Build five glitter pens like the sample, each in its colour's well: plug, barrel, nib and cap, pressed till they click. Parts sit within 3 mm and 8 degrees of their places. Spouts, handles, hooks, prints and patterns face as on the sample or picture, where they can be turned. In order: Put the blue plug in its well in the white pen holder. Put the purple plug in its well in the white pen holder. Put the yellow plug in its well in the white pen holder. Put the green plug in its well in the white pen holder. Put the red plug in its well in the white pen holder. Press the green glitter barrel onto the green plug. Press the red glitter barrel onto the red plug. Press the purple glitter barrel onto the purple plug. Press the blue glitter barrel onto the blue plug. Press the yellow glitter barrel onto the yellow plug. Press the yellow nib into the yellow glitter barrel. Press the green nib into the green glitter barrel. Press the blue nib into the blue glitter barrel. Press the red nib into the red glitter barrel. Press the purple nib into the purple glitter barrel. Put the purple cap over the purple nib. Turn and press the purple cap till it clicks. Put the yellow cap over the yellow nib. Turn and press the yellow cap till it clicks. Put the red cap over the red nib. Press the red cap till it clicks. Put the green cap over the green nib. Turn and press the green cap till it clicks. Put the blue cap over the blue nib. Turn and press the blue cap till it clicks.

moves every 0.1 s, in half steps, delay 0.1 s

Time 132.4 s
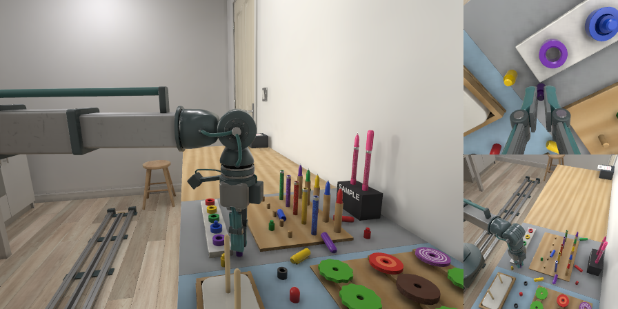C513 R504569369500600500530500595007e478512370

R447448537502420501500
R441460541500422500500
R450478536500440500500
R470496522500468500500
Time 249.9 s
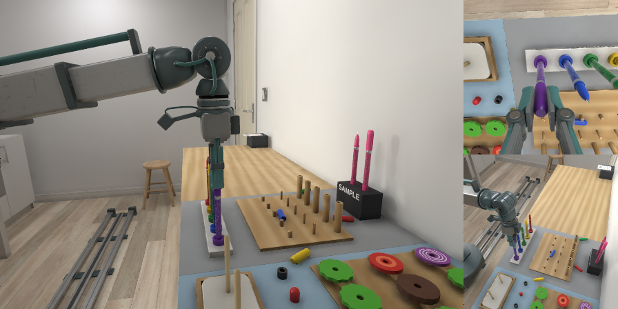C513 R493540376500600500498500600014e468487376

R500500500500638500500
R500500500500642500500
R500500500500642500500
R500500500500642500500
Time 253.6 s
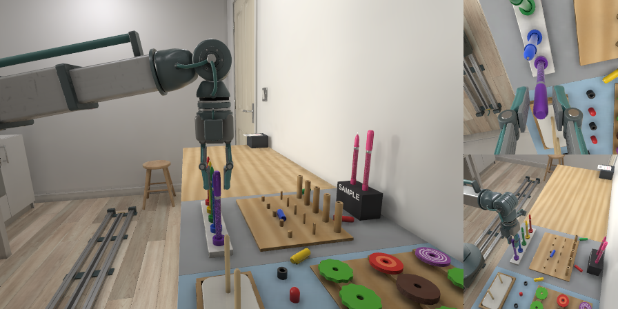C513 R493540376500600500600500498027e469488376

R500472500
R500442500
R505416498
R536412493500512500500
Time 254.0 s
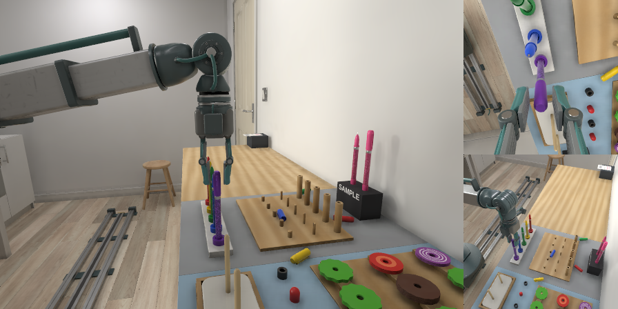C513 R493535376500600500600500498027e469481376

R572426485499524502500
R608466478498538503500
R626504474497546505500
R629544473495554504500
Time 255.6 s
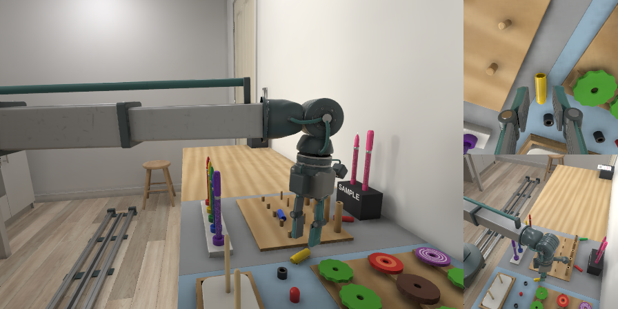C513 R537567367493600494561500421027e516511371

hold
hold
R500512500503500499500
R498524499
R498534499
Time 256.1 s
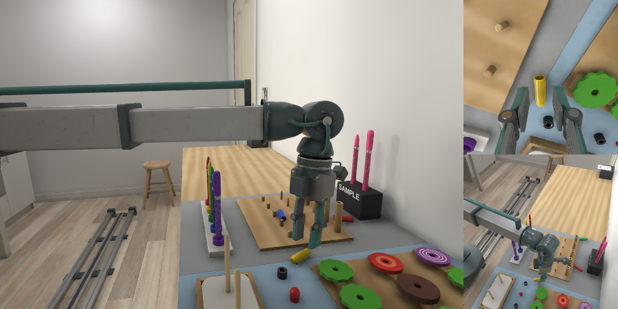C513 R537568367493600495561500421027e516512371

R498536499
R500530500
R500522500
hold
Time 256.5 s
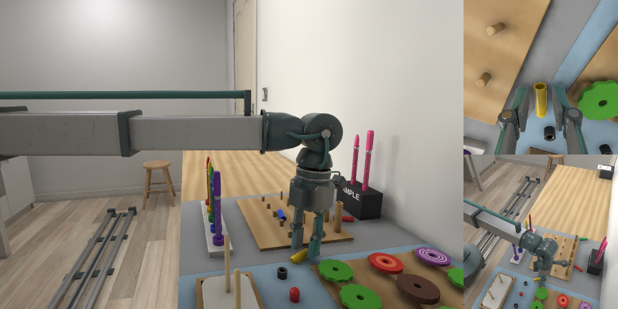C513 R537573367493600495561501421027e516516371

R500506500500500500473
hold
hold
hold
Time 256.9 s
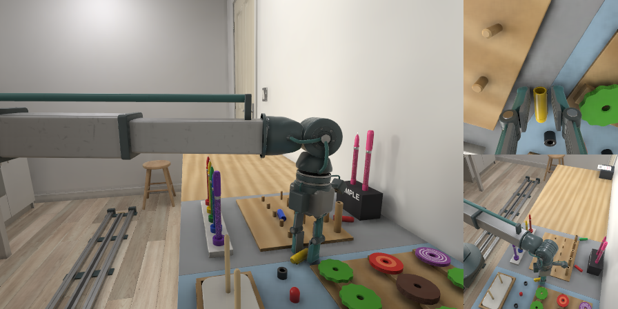C513 R537575367493600495561501421016e516517371

hold
hold
R500498500498500499500
R500480500490500494500
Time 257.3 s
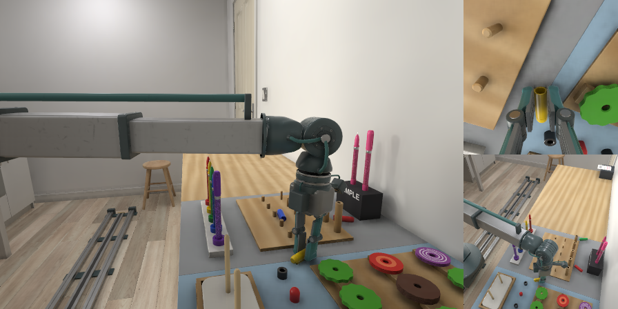C513 R537574367493600495561500421014e516517371

R500456500476498489500
R496416503454494479500
R490384506435490469500
R483364511419482457500
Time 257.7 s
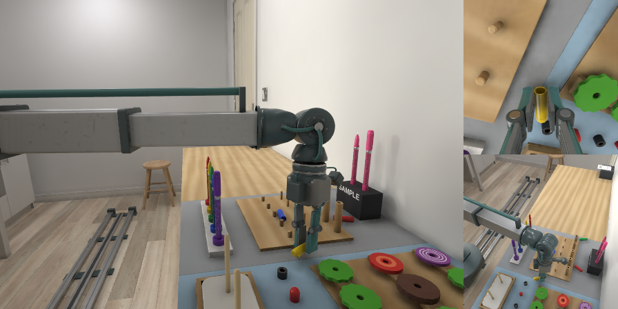C513 R537566367500598480562484423014e510509381

R473356519411476451500
R463358530408464447500
R453364543408452447500
R441378552412440456500
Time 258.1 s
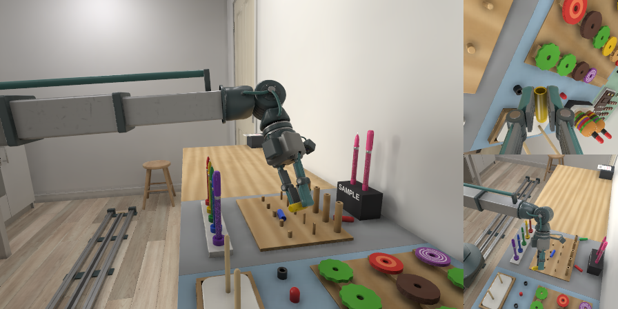C513 R532543370531573439559435452014e486503404

R434392562416432465500
R425410570419428478500
R418424578417426488500
R408444588414426498500
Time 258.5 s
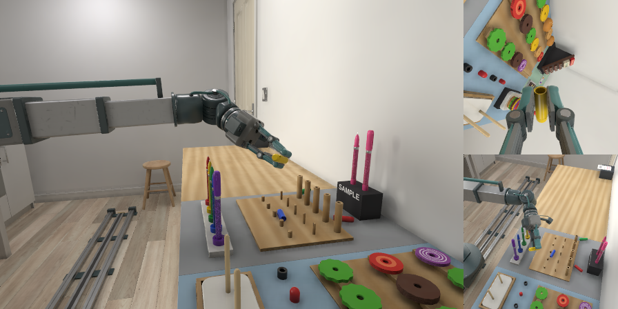C513 R522525380567532433552415511014e456509413

R400460593409428504500
R395480599406432509500
R392498600406438509500
R396522598407446510500
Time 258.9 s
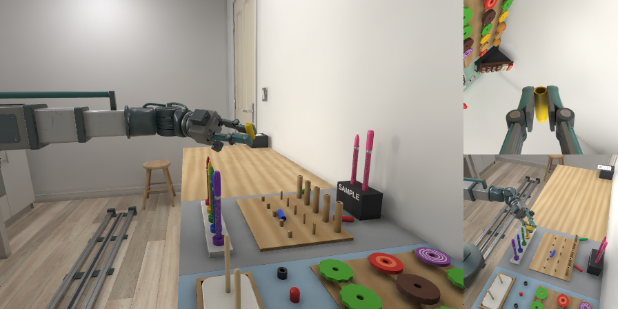C513 R505519396590505456537438569014e427517413

R401544592411454508500
R416564577421464507500
R432574561435472503500
R454568541452480503500
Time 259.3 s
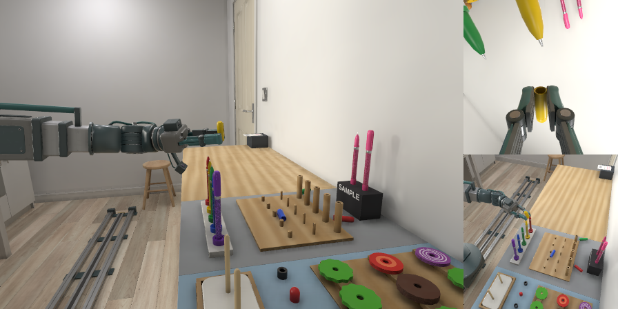C513 R489526410598493481517481597014e409528412

R472554526469486503500
R488532514
hold
R499506502
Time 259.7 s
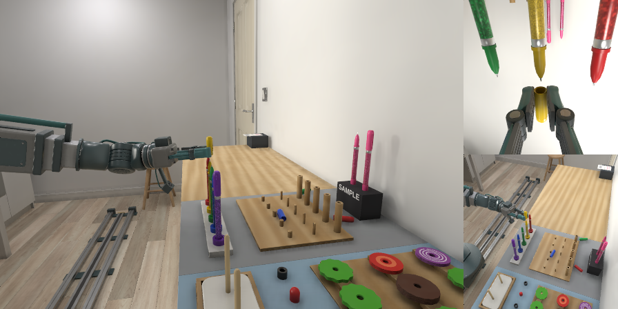C513 R484534415599491490510500600014e405534411

hold
hold
hold
R501508498
R501516498
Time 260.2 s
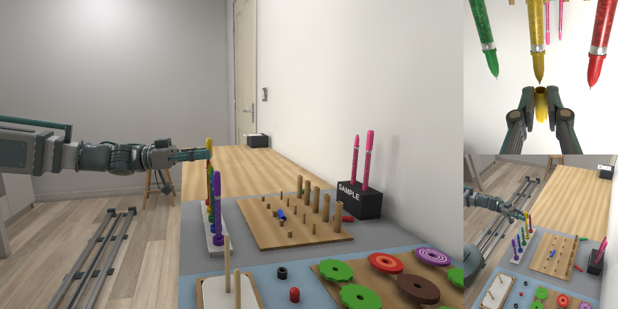C513 R484535415599492490510500600014e405534411

R500524500
R500530500
R500534500
R500536500
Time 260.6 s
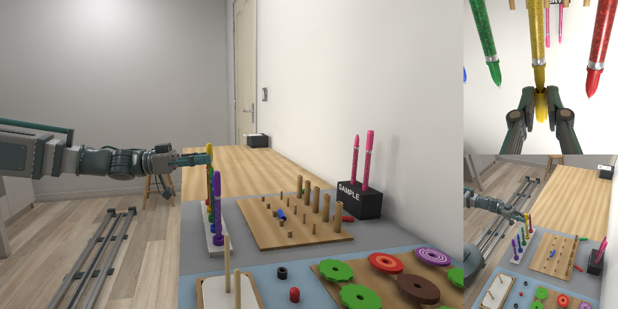C513 R484539415599491490510500600014e406538411

R500532500
R500526500
R500520500
R500512500500500500522
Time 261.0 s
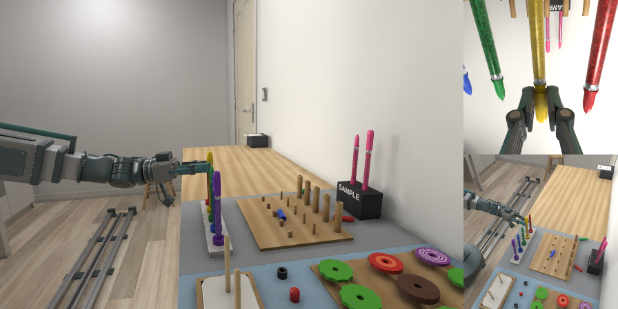C513 R484544415599491490510499600014e406542411

R500506500
hold
hold
hold
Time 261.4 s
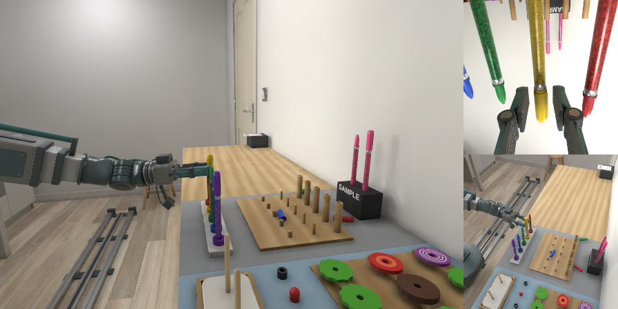C513 R484545415599491490510500600036e406542411

hold
hold
R500500500500500504500
R498498499500500512500
R498496499502500522500
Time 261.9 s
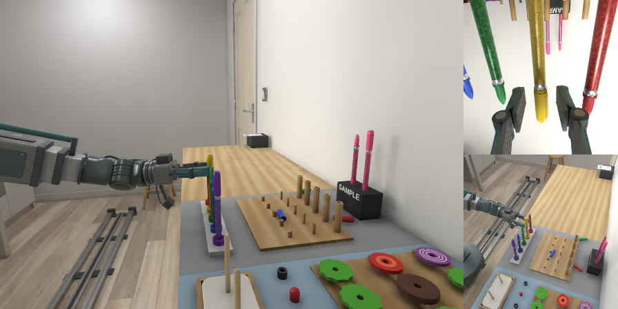C513 R484545415599494490510500600036e406541411

R497494498503500531500
R496494500505500537500
R497492501504500539500
R496492503504500539500
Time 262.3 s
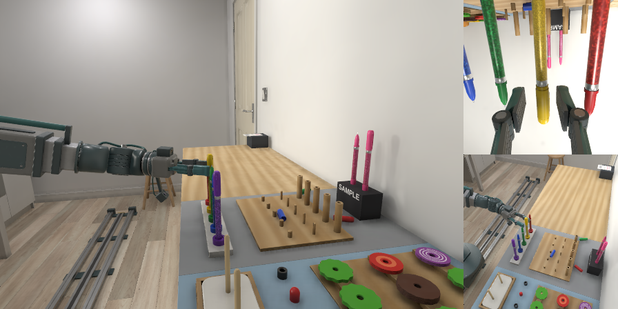C513 R484544414599513490510500599036e405532411

R499492502503500540500
R499492502504498543500
R500492500504498546500
R501494503505498549500
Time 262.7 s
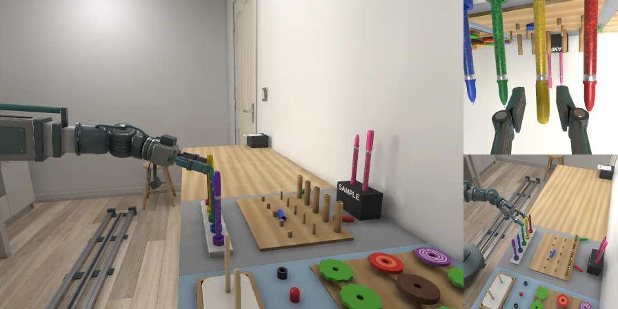C513 R484542414593536490510500599036e408520411

R501494503505498553500
R503494504501496560500
R503492502497490567500
R504490500486476575500
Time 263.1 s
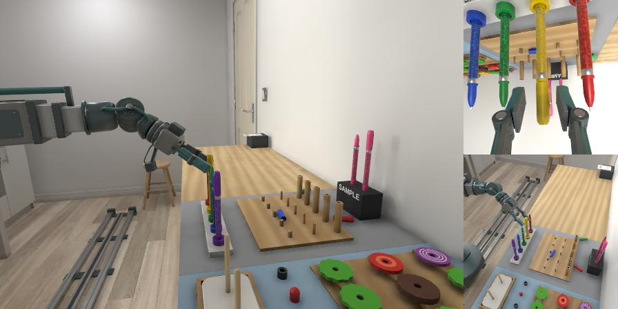C513 R484541414577564492509502600036e417506411

R507490499474458579500
R509492500468438583500
R512494500469426586500
R511496501479426584500
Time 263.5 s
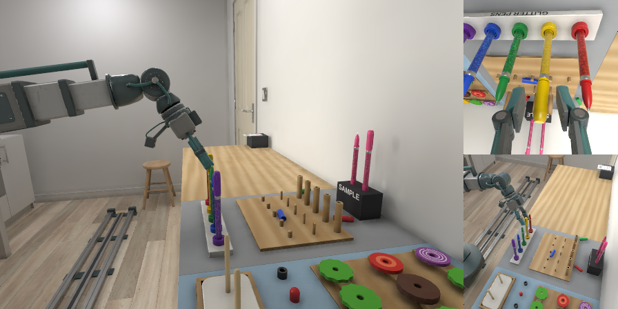C513 R485540414542591497476515596036e438492410

R509498500489436578500
R509500500497456563500
R505500498501476544500
R503502499502490526500
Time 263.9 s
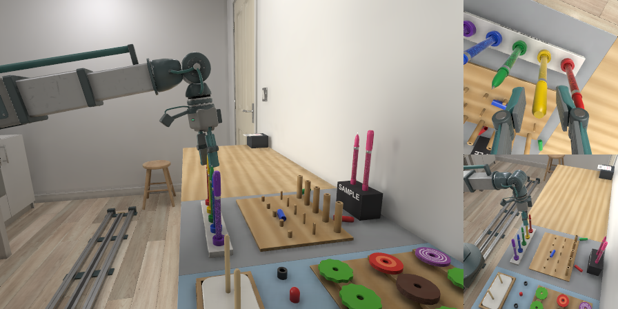C513 R487539415505600500445503583036e460487409

R500500500500498512464
hold
hold
hold
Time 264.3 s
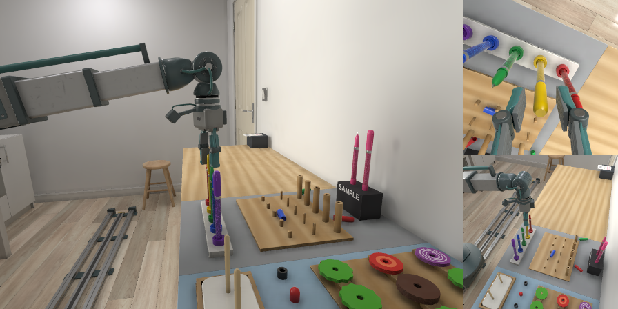C513 R487539415500600500444500583029e463487409

hold
hold
hold
hold
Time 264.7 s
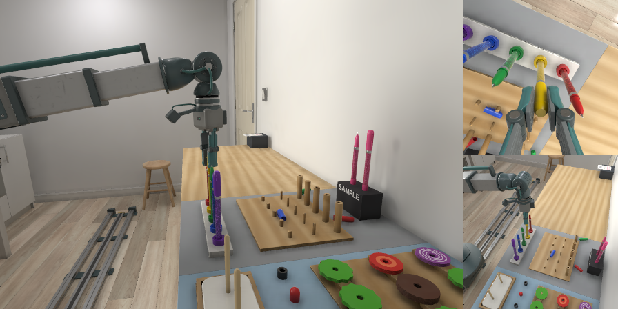C513 R487539415500600500444500583014e463487409

R500502500500504500500
R500502500500526500500
R500502500500556500500
R500502500500592500500
R500502500500618500500
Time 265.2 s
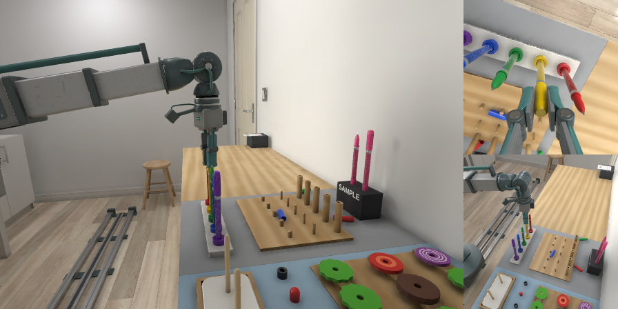C513 R487539415500600500460500592014e463487409

R500502500500634500500
R500502500500640500500
R502502501500642500500
R502502501500642500500
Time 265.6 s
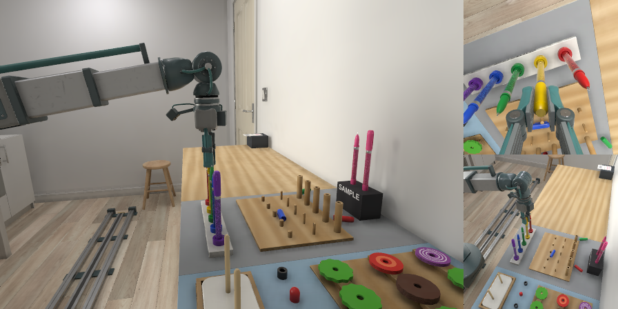C513 R487539415500600500533500595014e463487409

R500502500500642500500
R500502500500638500500
R500502500500622500500
R500502500500602500500
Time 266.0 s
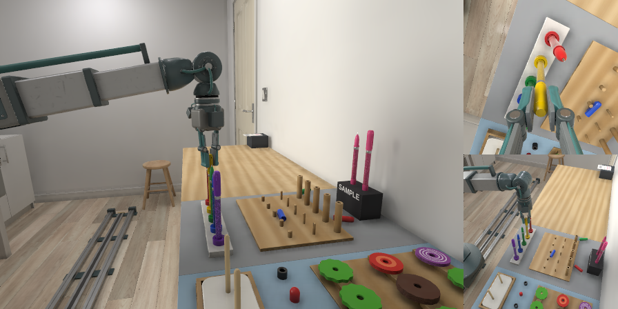C513 R487539415500600500591500542014e463487409

R500502500500566500500
hold
hold
hold
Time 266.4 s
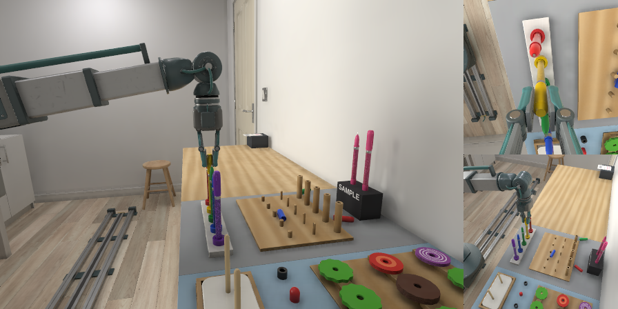C513 R487539415500600500600500506014e463487409

hold
R500508500
R500514500
R500522500
R500528500
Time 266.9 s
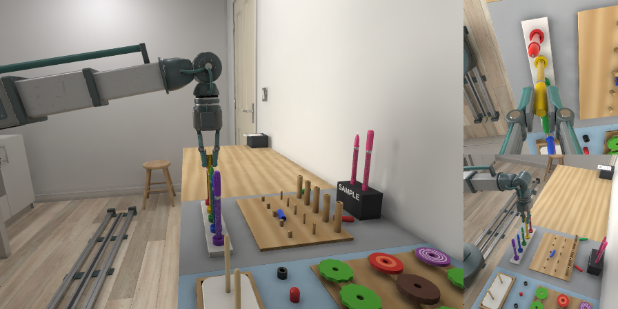C513 R487539415500600500600500506014e463487409

hold
R503526499
R503514499
R500502500
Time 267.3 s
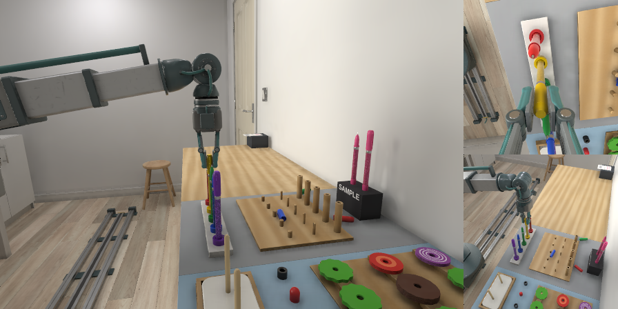C513 R487540415501600500600499506014e463488409

R500496500
R500490500
hold
R500492500
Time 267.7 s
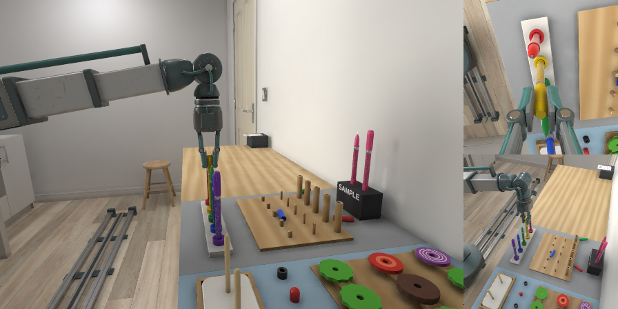C513 R487539415500600500600500506014e463487409

hold
hold
hold
R500504500500506500500
R500510500500512500500
